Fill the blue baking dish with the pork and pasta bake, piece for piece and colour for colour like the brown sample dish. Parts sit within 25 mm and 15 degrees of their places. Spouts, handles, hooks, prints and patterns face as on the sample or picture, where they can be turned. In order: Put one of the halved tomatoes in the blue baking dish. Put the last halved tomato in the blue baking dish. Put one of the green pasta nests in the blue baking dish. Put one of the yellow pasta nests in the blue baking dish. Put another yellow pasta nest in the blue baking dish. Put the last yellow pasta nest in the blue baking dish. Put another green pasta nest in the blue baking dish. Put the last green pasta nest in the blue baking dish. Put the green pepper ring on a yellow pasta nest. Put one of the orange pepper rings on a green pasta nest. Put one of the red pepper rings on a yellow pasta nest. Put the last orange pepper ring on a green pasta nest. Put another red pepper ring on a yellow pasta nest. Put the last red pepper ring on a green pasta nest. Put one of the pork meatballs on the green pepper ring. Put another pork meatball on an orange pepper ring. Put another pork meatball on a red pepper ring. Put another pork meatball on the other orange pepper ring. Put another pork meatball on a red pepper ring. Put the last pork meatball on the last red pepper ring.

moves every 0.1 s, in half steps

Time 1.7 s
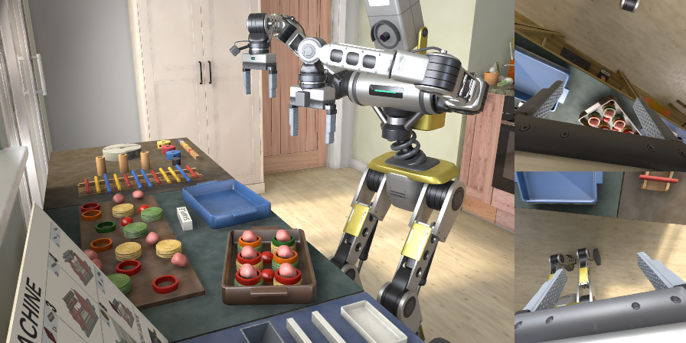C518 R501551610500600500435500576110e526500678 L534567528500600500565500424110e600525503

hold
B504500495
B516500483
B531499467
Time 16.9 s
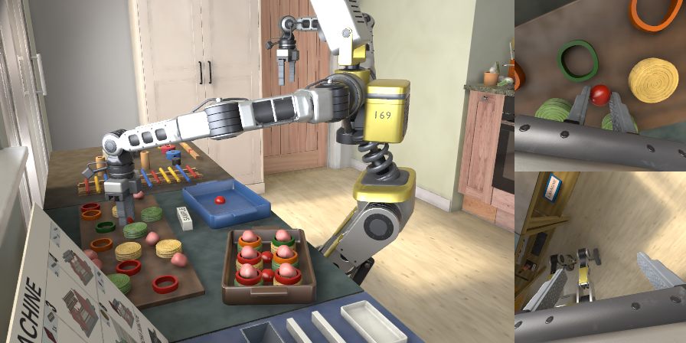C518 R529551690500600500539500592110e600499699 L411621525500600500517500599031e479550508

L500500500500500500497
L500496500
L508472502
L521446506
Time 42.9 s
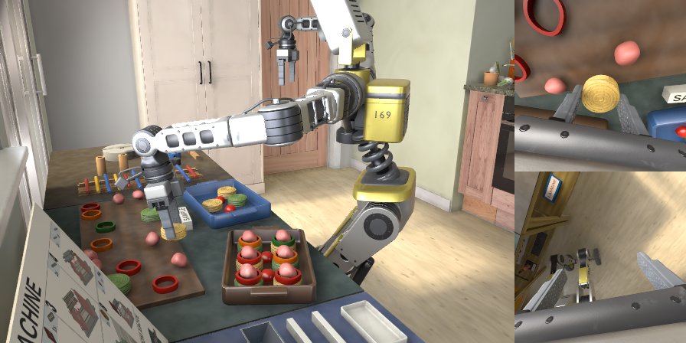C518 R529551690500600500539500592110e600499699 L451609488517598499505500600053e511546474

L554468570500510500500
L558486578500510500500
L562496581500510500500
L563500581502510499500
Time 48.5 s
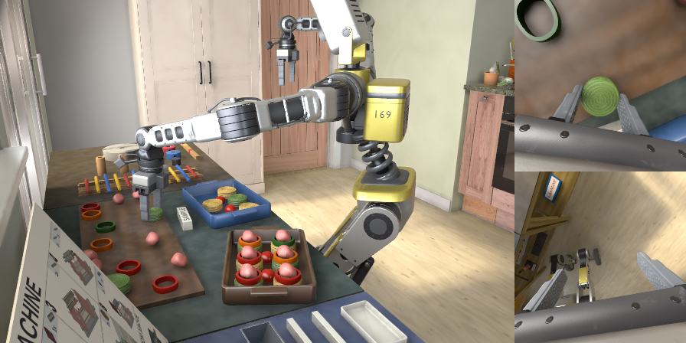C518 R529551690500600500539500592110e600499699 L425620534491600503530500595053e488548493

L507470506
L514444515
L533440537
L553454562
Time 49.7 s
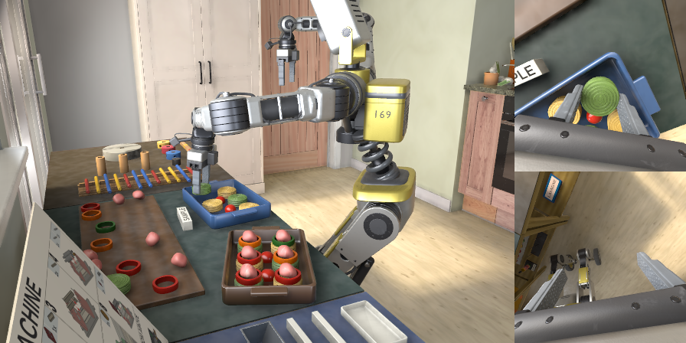C518 R529551690500600500539500592110e600499699 L456614568491600502530501595053e483546500

L507544506
L502528501
L500512500
hold
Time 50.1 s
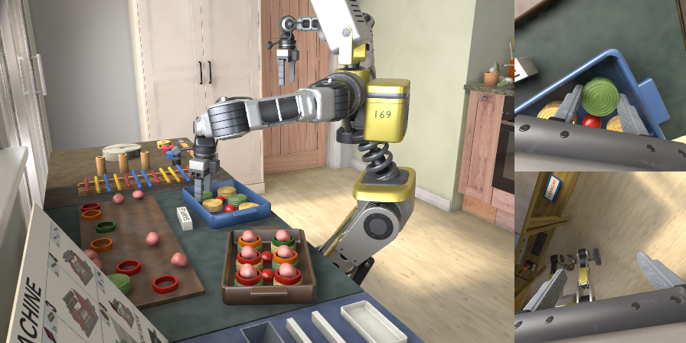C518 R529551690500600500539500592110e600499699 L457621569491600503530500595053e483549501

L498500499
hold
hold
hold
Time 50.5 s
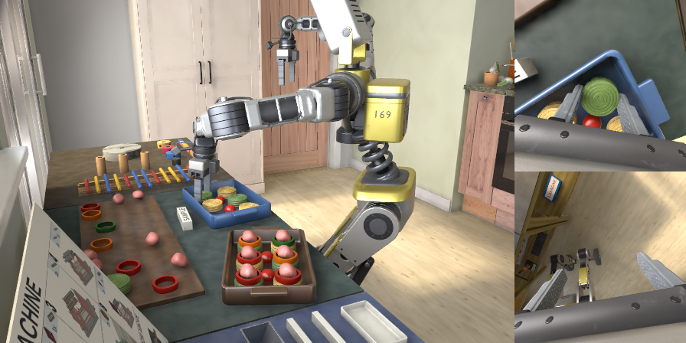C518 R529551690500600500539500592110e600499699 L456621569491600503530500595053e483549501

L500500500500500500516
hold
hold
hold
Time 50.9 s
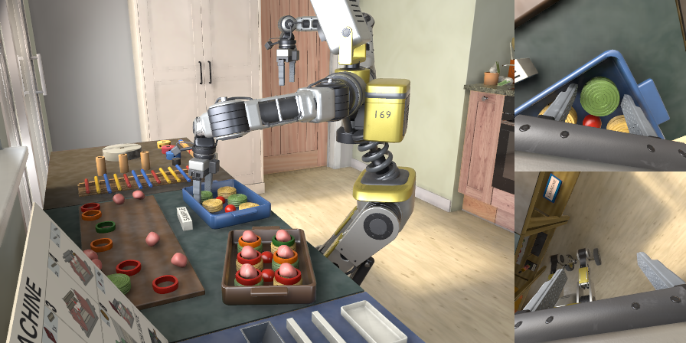C518 R529551690500600500539500592110e600499699 L456621569491600503530500595069e483549501

hold
hold
L500468494
L496438484500496500500
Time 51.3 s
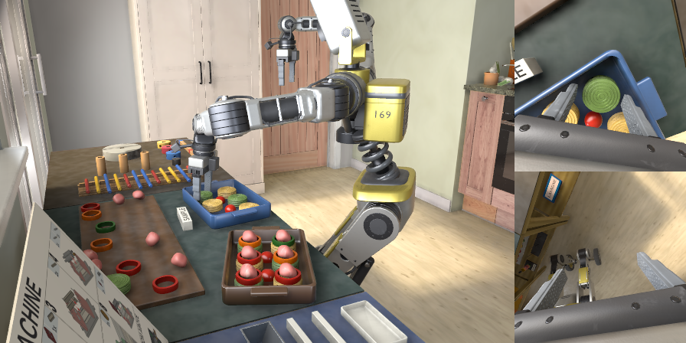C518 R529551690500600500539500592110e600499699 L456617568491600503530500595069e483548500

L487434452500486500500
L480450421500480500500
L475472401501476502500e553488434
L476488393501476502500
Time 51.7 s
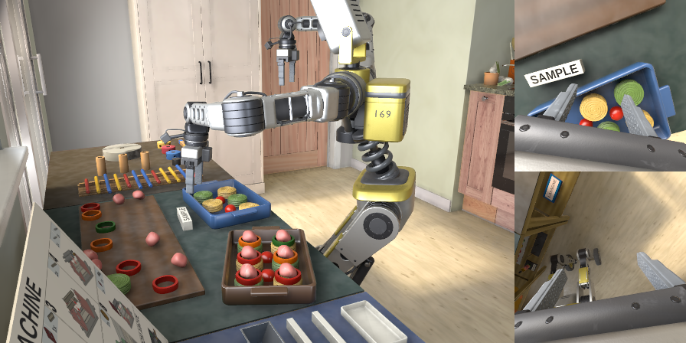C518 R529551690500600500539500592110e600499699 L453608554490599502517500598069e491544489

L474498390499476502500
L472502391499476502500
L472502391499476502500
L472500390499476502500
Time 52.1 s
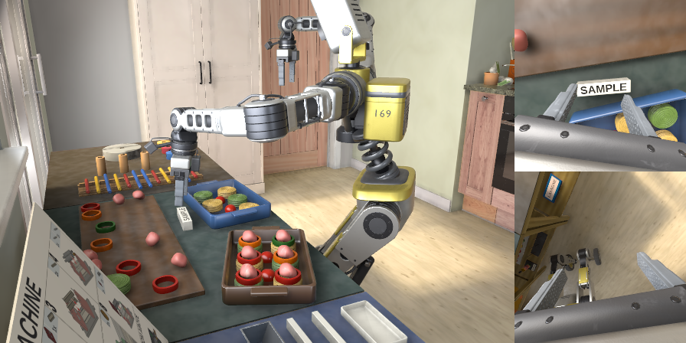C518 R529551690500600500539500592110e600498700 L447608530489599500499499600069e503545479

L472498390499476502500
L474500392499474502500
L474500392497474503500
L472500391497476503500
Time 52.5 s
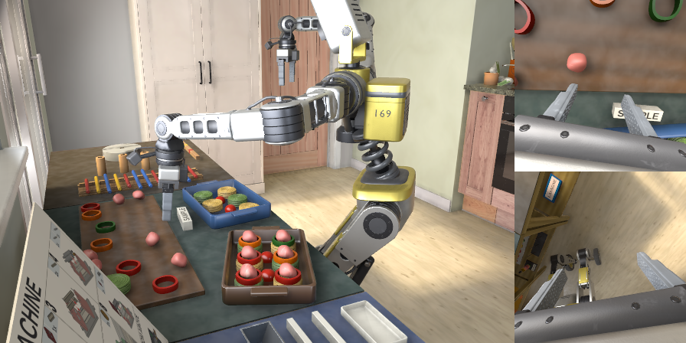C518 R529551690500600500539500592110e600498700 L441608503487599497478500598069e512545474

L472498391499476504500
L474500390499476502500
L474500390499476502500
L472500391498476501500
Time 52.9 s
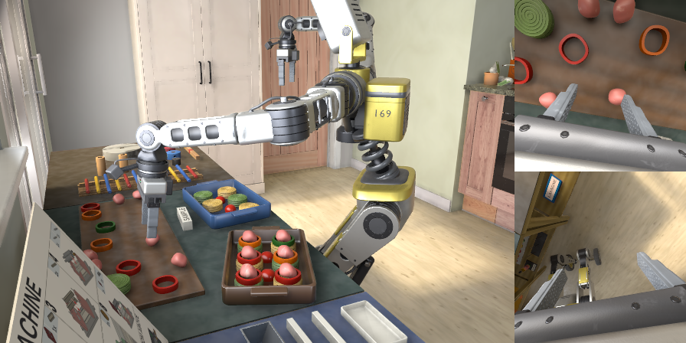C518 R529551690500600500539500592110e600498700 L435607479486599495461500592069e514545472

L472500391497476503500
L474500392497476503500
L474500392497476503500
L472502396499476502500
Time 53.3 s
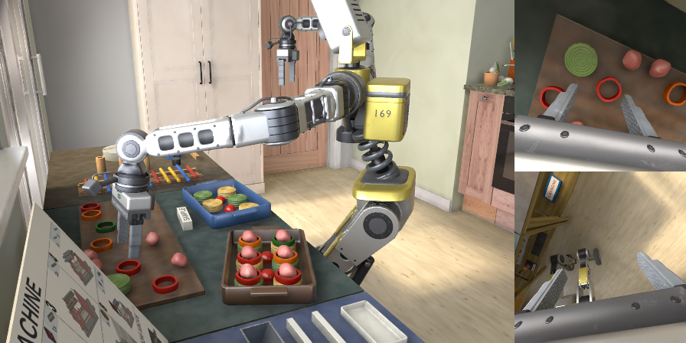C518 R529551690500600500539500592110e600498700 L430607456486599491445500584069e509545475

L476512412499480502500
L482522434498486501500
L488518463
hold
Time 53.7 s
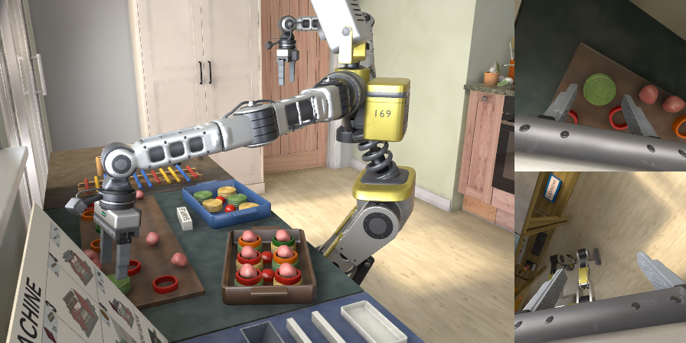C518 R529551690500600500539500592110e600498700 L427611444487599490438500579069e498548483

L498500499
hold
L500502500500498500497
L500524500500498500496
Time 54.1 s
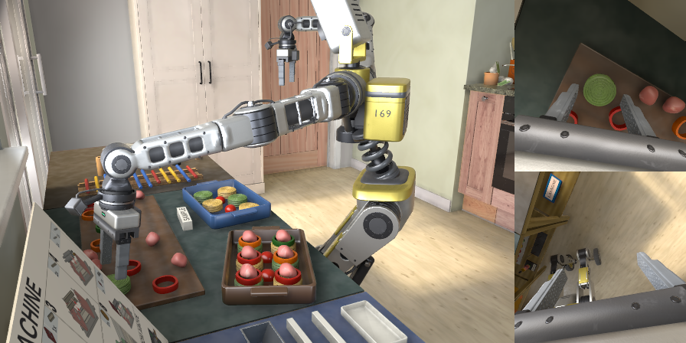C518 R529551690500600500539500592110e600498700 L427611444486598489438500578065e498548483

L498548499500500500497
L498546499
L500528500500500500497
L500510500
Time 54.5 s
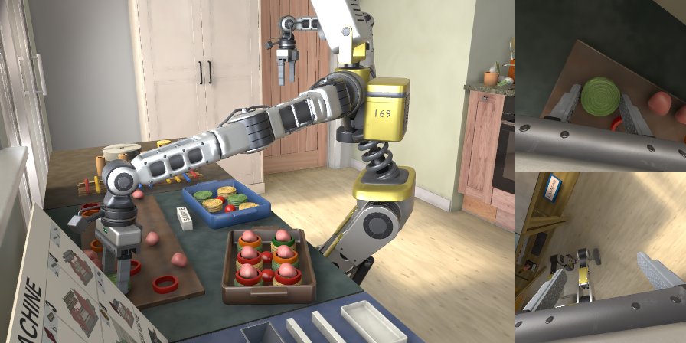C518 R529551690500600500539500592110e600498700 L427619444487599489438500578060e496552486

L500502500500500500497
hold
L500500500500500500497
hold
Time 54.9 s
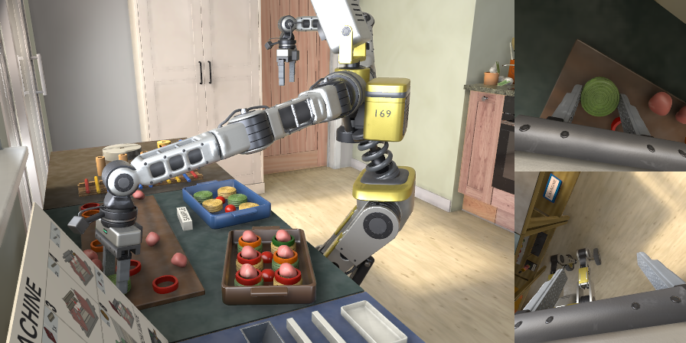C518 R529551690500600500539500592110e600498700 L427619444487599489438500578055e495552486

hold
L500500500500500500497
hold
L500496500
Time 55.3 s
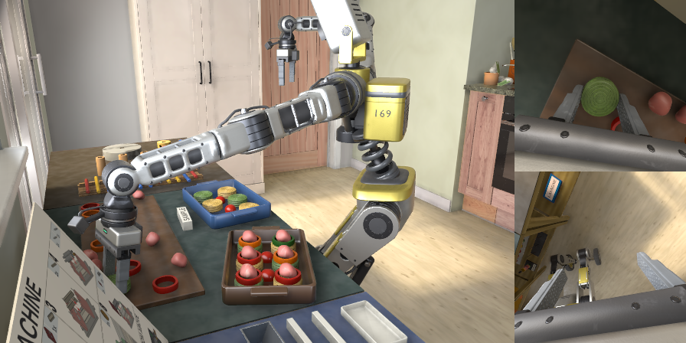C518 R529551690500600500539500592110e600498700 L427619444487599489438500578053e495552486

L503474505
L507448512500498500500
L518444530500494500500
L528456548500488500500
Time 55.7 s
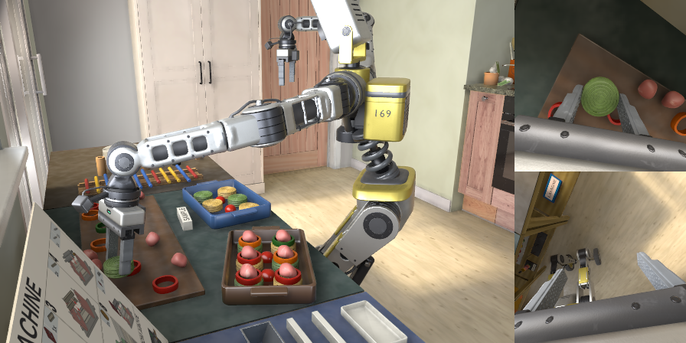C518 R529551690500600500539500592110e600498700 L429610449487598489435500576054e502547479

L534468560500486500500
L540480575500484500500
L547490587500484500500
L549498594502482501500
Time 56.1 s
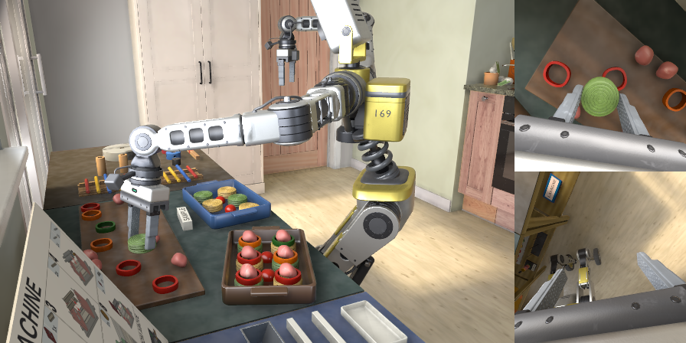C518 R529551690500600500539500592110e600498700 L438606465488598486427500568054e516545472

L549502594502482499500
L549502594502482499500
L549502594501482498500
L551502594501482498500
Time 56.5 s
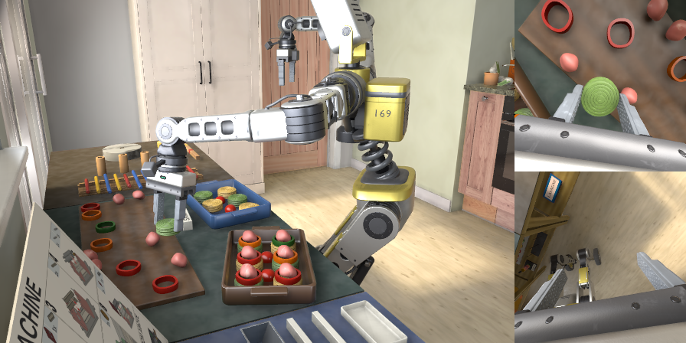C518 R529551690500600500539500592110e600498700 L449606485490598485418500557054e522544469

L552502593502482499500
L552502593502482499500
L549502594501482498500
L549502594501482498500
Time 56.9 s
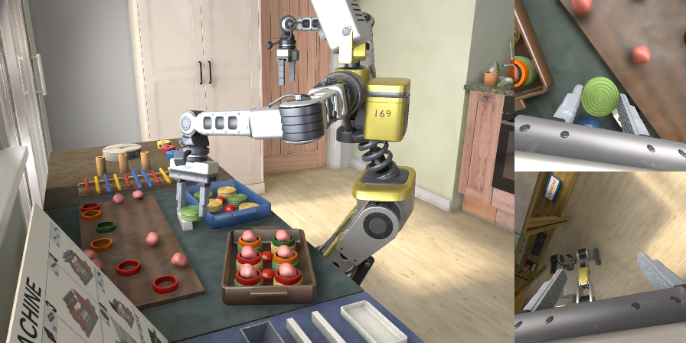C518 R529551690500600500539500592110e600498700 L459606505492598484411500546054e521543469

L550502592502482499500
L550502592502482501500
L548510591500482500500
L546528585501482498500
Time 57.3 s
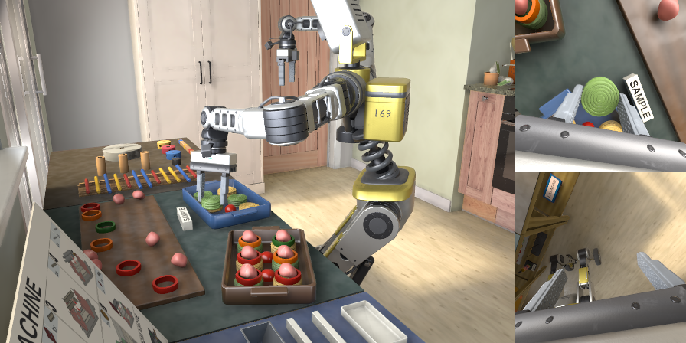C518 R529551690500600500539500592110e600498700 L470608524493598483406500534054e513545473

L540546570501484498500e448512528
L526556545500488500500
L512554522
L504540507502498499500
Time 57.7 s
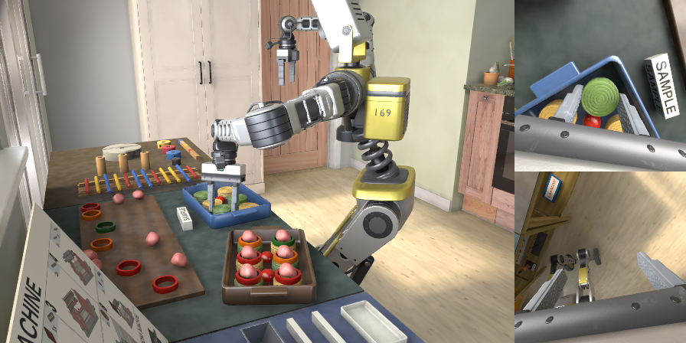C518 R529551690500600500539500592110e600498700 L474618533495598482404500527054e505548478

L499524502
L500510500
hold
hold
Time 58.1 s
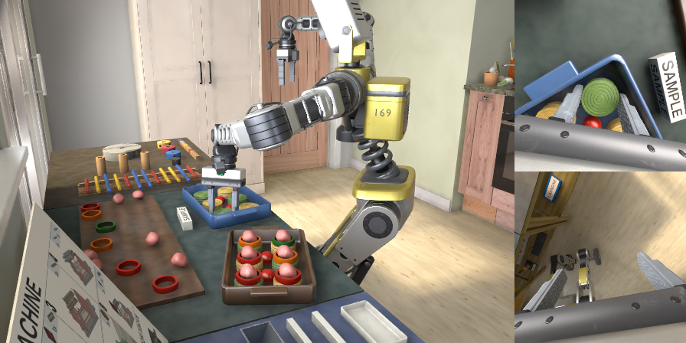C518 R529551690500600500539500592110e600498700 L475621533495599483404500527053e505549478

L500500500500500500516
hold
hold
hold
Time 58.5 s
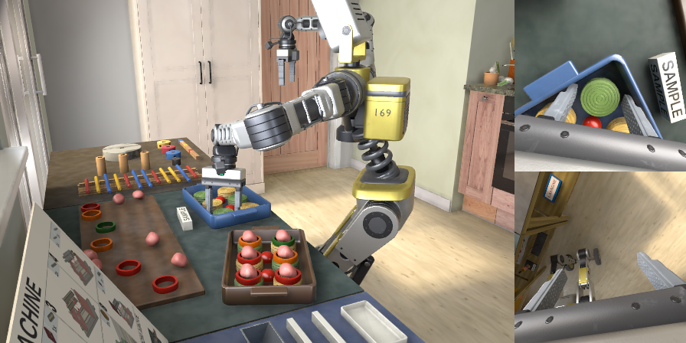C518 R529551690500600500539500592110e600498700 L475621533495599483404500527069e505549478

hold
hold
L500470500500500500495
L494440498500502500500
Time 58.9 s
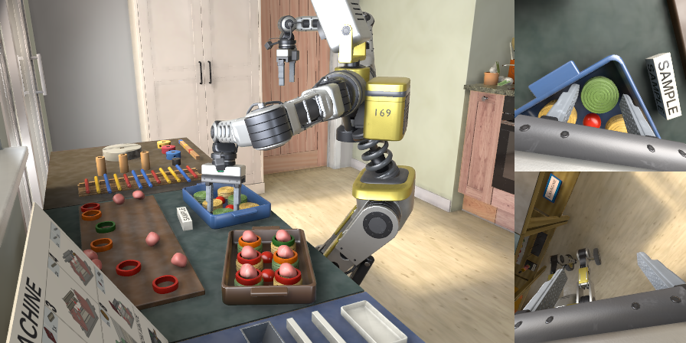C518 R529551690500600500539500592110e600498700 L474617533495599484404500527064e505548478

L467436492500512500500
L437450488500524500500
L415470483500530500500
L408488481500534500500
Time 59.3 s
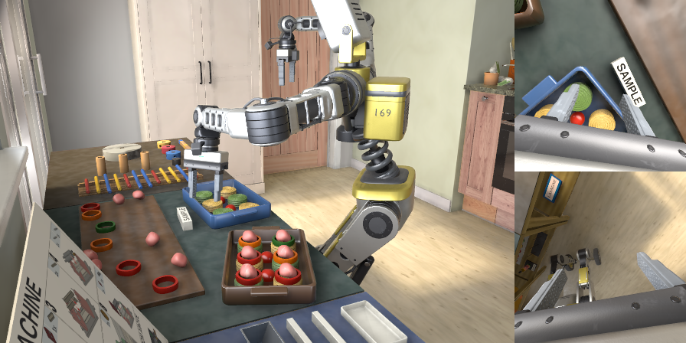C518 R529551690500600500539500592110e600498700 L460608530493599485410500543064e504546478

L403498482499536502500
L403500482499536502500e471498521
L404500480499536502500e470496524
L404500480499536502500e469498526
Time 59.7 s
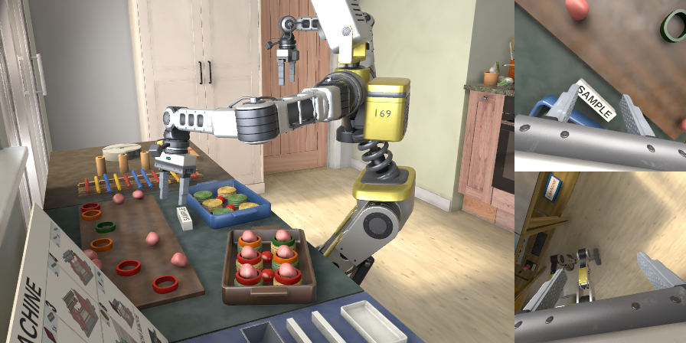C518 R529551690500600500539500592110e600498700 L442607526489599487423500563064e499546482

L404500480500536500500
L403500482499536502500
L403500482499536502500
L403502482499538502500
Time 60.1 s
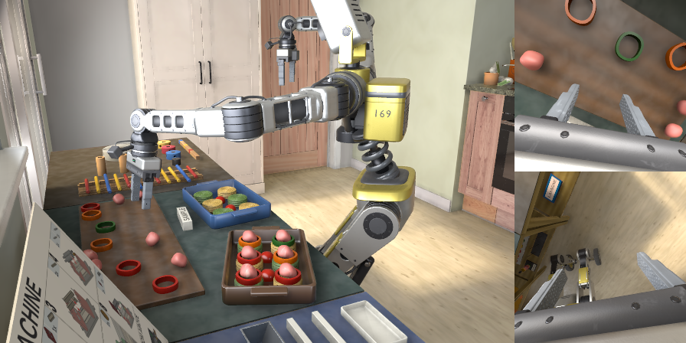C518 R529551690500600500539500592110e600499700 L419607521486599491445500583064e491547490

L403502482499538502500
L408504481499534502500
L421514485499528502500
L439524488499520502500
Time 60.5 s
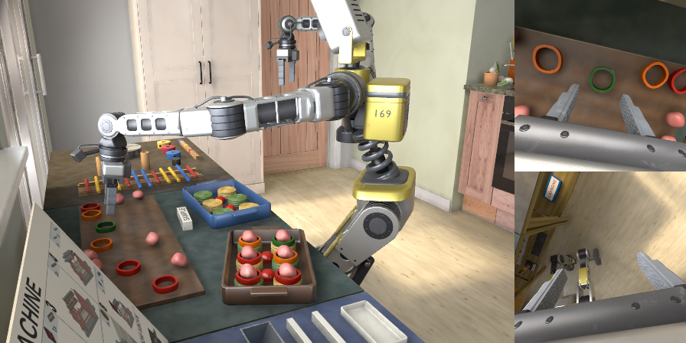C518 R529551690500600500539500592110e600499700 L401609517484599495466499594064e481549504

L466520494498512501500
hold
L498502499
hold
